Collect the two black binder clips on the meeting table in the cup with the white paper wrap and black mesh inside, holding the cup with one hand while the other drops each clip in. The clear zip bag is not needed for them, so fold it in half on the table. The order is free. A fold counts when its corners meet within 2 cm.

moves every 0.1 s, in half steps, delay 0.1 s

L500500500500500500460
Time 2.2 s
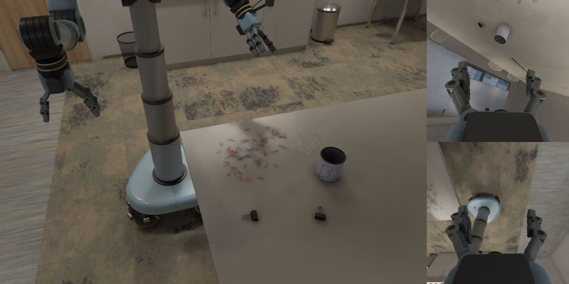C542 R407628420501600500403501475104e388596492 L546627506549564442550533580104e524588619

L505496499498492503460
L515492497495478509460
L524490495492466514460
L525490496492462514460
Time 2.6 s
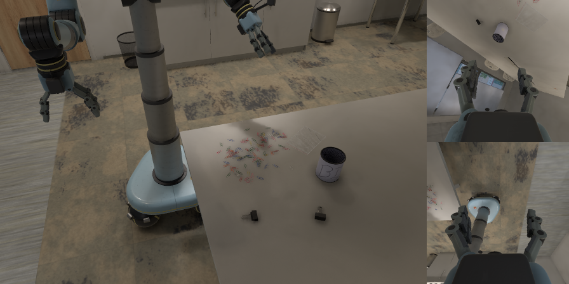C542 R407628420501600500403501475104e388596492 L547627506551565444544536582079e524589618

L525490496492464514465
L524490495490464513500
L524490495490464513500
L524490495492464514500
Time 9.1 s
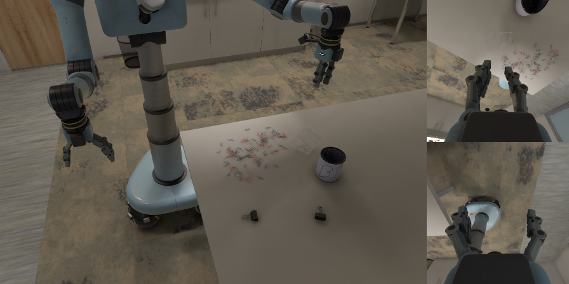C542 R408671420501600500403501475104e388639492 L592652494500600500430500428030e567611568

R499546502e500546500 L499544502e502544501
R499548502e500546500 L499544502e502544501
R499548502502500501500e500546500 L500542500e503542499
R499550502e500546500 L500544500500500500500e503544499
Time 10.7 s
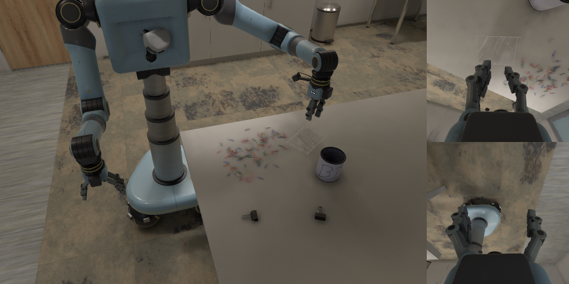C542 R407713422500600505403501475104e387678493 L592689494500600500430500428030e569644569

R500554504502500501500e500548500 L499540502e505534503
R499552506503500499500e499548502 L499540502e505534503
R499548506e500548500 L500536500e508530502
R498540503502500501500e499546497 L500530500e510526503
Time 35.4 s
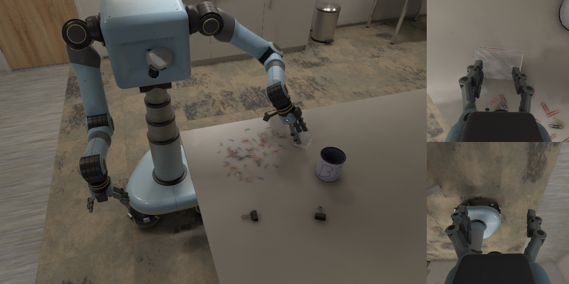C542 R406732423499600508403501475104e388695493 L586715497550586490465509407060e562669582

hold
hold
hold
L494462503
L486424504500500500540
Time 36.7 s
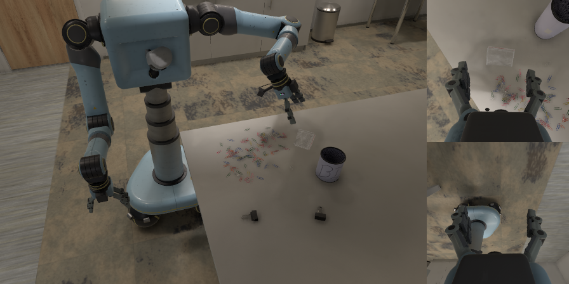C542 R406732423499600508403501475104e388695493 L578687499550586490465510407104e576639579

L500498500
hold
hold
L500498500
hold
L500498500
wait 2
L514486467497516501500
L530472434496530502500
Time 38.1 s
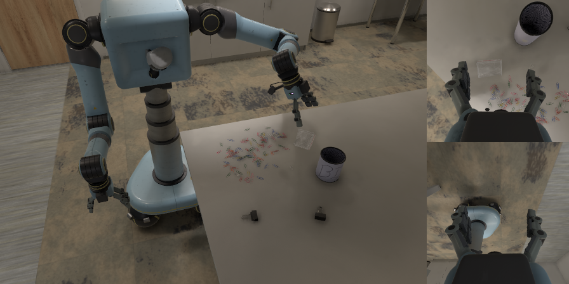C542 R407732423499600508403501475104e388695493 L585680484544587478444507417104e573651572

L537466415494538503500
L539464416495540501500
L539464416495540501500
L539464416495538501500
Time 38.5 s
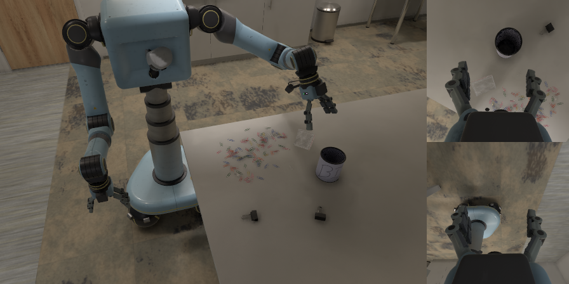C542 R407732423499600508403501475104e388695493 L593673467534587465424503435104e570660558

L537464415495538501500
L533466422495536501500
L522476450497524501500
hold
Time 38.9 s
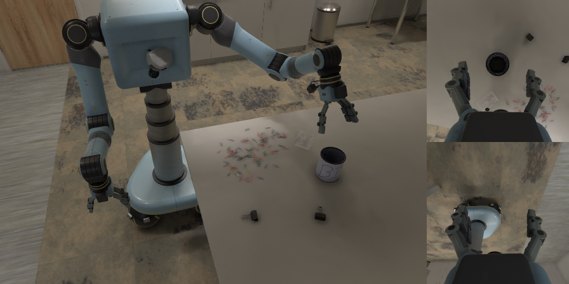C542 R407732423499600508403501475104e388695493 L600666450521587455409500458104e566661539

L501496498
hold
L500500500498500499500
hold
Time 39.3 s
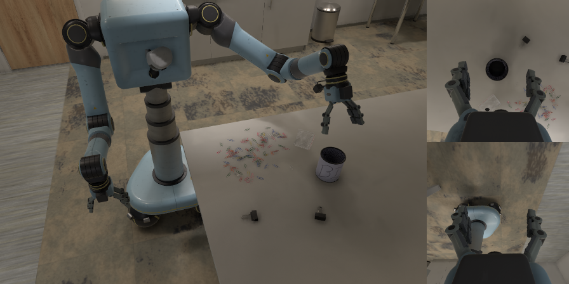C542 R407732423499600508403501475104e388695493 L601665448519587454408500462104e565660535

hold
R500504500 L500504500
R499518502e500518500 L500518500e501516498
R499538502e500538500 L500536500e503534499
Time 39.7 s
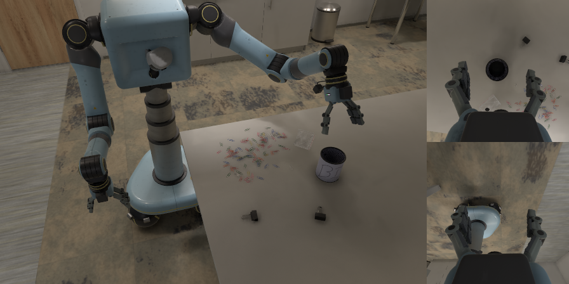C542 R407732423499600508403501475104e388695493 L601665448519586453408500462104e565660536

R500556504502500501500e499552502 L500552500502500501500e505548503
R500566504502500501500e499552502 L500554500e505548503
R499564506504500500500e499550502 L500548500e507546504
R498562508504500500500e499550502 L500542500e507544504
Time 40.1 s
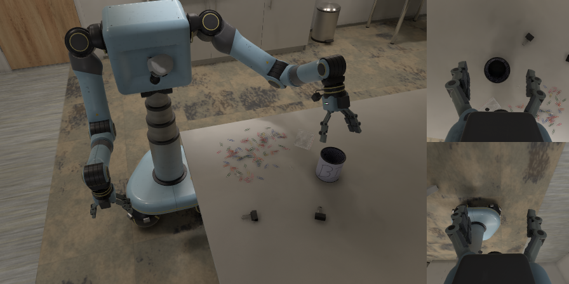C542 R406743424498600509403501475104e388704493 L601675448519587454408500462104e566668536

R498560508503500502500e499550502 L500540500e509542505
R498552508503500502500e499550502 L499532502e510540503
R498530503e501540498 L499516502498500499500e511528501
hold
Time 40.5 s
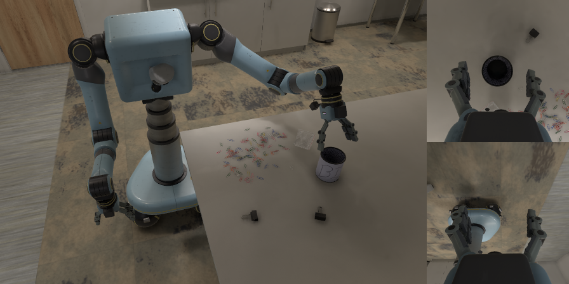C542 R406755425497599512403501475104e387714493 L601684448519587454408500462104e567677537

R500498500
L501498503
hold
hold
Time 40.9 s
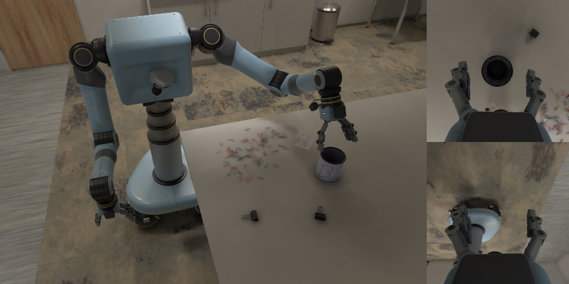C542 R406756425497599512403501475104e388716493 L601684448519586453408500462104e568678537

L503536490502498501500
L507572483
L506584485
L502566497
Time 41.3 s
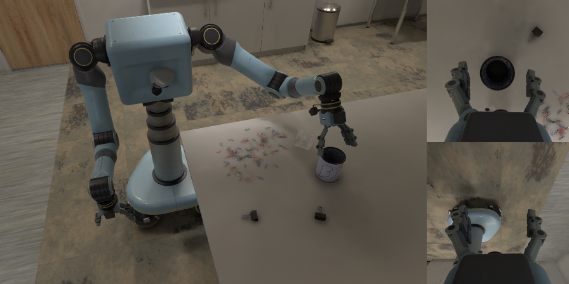C542 R406756425497599512403501475104e388716493 L602691446519587454408500461104e566681536

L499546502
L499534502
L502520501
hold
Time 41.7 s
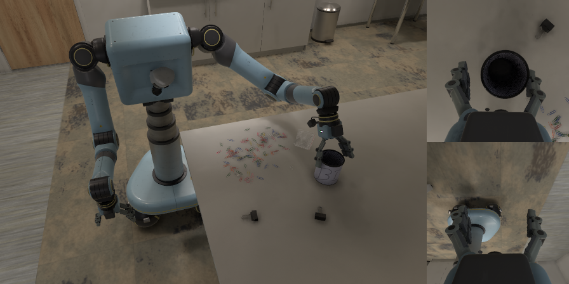C542 R406756425497599513403501475104e388716493 L602701445519587454408499461104e565685539

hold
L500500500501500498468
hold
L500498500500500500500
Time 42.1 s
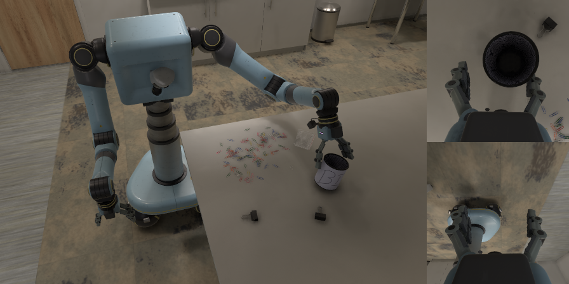C542 R406756425497599513403501475104e388716493 L603702445519587454408500461104e564685539

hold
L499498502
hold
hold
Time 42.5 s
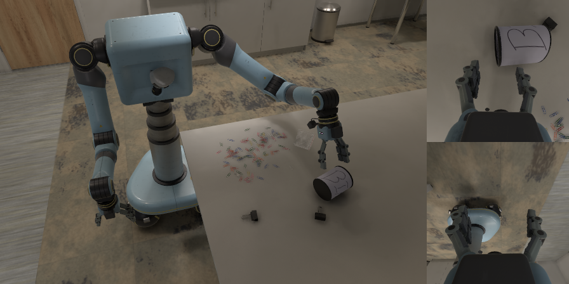C542 R406756425497599513403501475104e388716493 L603702445519587454408500461072e564685539

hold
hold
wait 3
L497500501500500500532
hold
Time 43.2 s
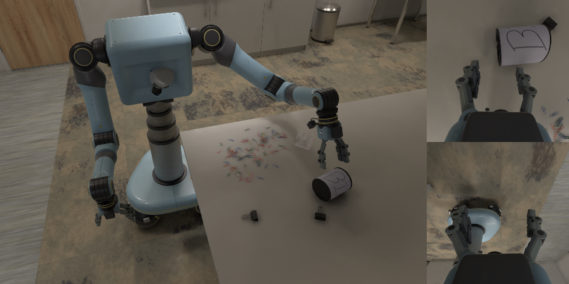C542 R406756425497599513403501475104e388716493 L602702445519587454408500461072e564685539

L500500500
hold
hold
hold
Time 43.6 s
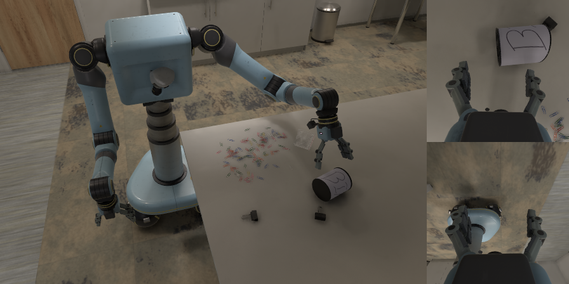C542 R406756425497599513403501475104e388716493 L602703445519587454408500461104e564685539

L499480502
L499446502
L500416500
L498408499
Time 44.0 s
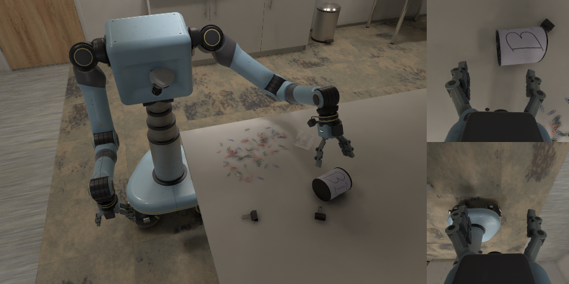C542 R406756425497599513403500475104e388716493 L602698445519587454408500461104e565684538

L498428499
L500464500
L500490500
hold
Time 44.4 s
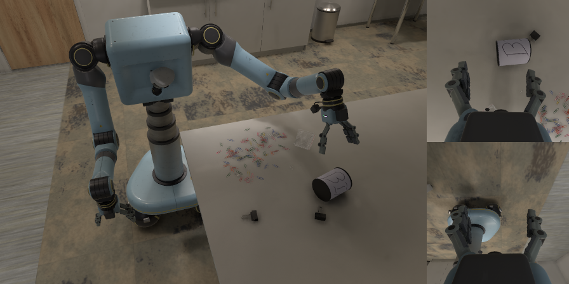C542 R406756425497599512403501475104e388716493 L602684445519587454408500461104e567678533

hold
L496502495500514496500
L494504490499530493500
L494506487499538493500
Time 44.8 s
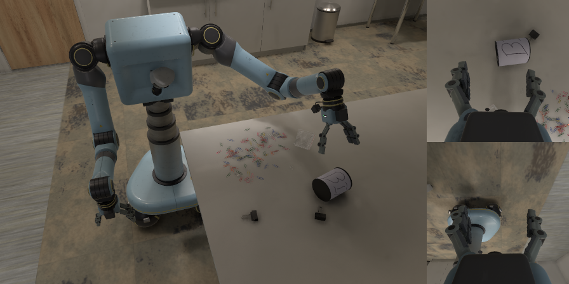C542 R406756425497599513403501475104e388716493 L602684445518587453406502467104e566679533

L495506488501536494500
L494504487502536492500
L494504487502536492500
L494504487499536493500
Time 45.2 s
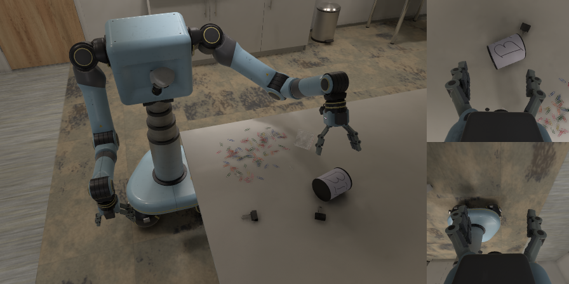C542 R406756425497599513403501475104e388716493 L601686442510586450401507493104e566678532

L493506489499536493500
L493504489502536492500
L493504489502536492500
L494504487502536492500
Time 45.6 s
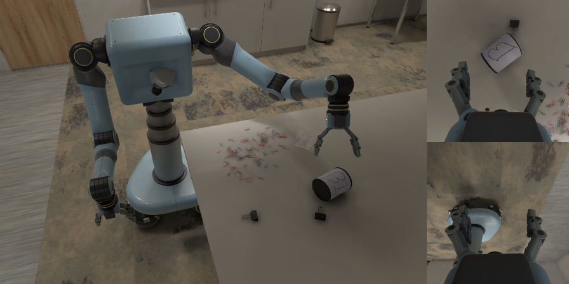C542 R406756425497599512403501475104e388716493 L599687439502586450402512518104e566677529

L494506487499536493500
L494504487499536493500
L493504489501536494500
L493504489502536492500
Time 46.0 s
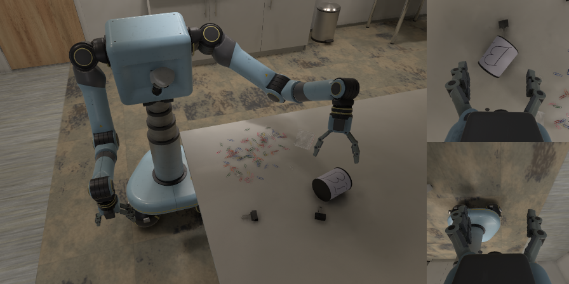C542 R406756425497599512403500475104e388716493 L598688437493587451411517543104e564676525

L494504490500536491500
L494504490500536491500
L494504490502536492500
L493506489502536492500
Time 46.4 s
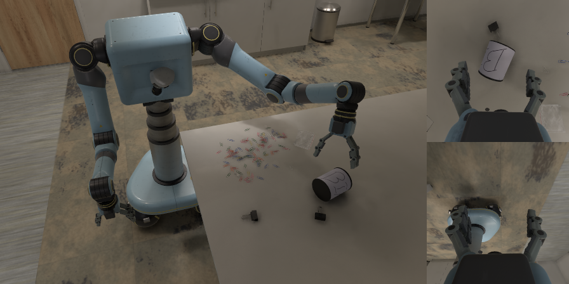C542 R406756425497599512403500475104e388716493 L597689434486588455426521564104e563673519

L493506489499536493500
L494506490500536491500
L496502491502534492500
L495500493500522496500
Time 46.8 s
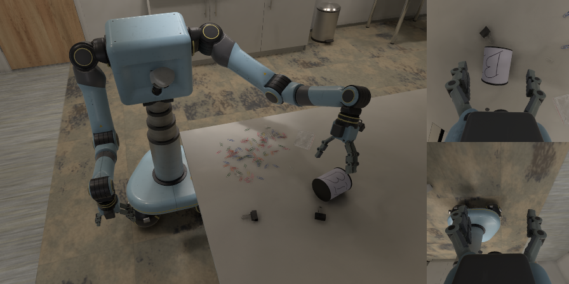C542 R406756425497599512403500475104e388716493 L596691432480589459444524579104e561669513

hold
hold
hold
hold
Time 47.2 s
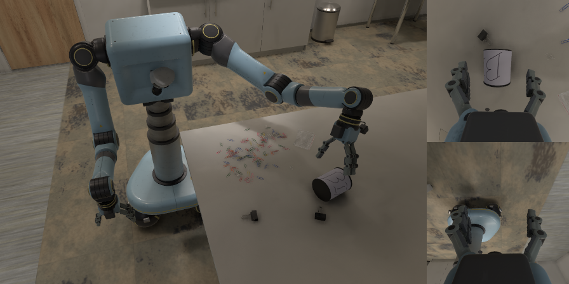C542 R406756425497599513403501475104e388716493 L595691431478590461452525584104e560667511

L507542492503498499500
L513582485503496499500
L514598480503496499500
L511578485
L506554490
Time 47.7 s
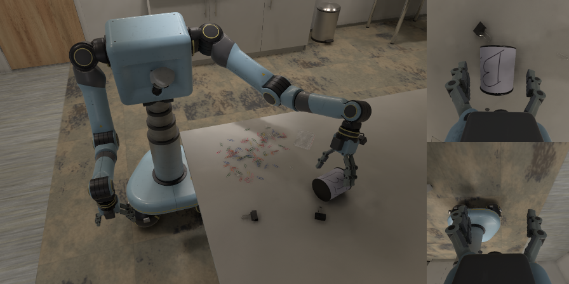C542 R406756425497599513403500475104e388716493 L597704429479590462451523584104e558668509

L505538491
L503520495
hold
hold
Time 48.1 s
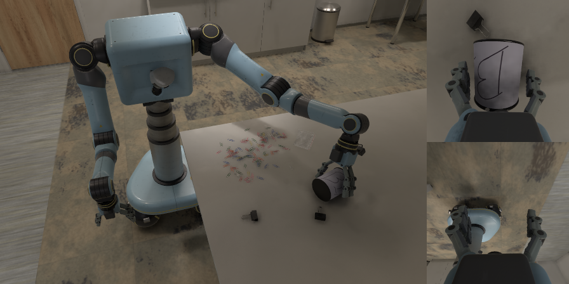C542 R406756425497599513403501475104e388716493 L598713427479590462450523584104e557668507

hold
hold
L502498501500500500466
hold
hold
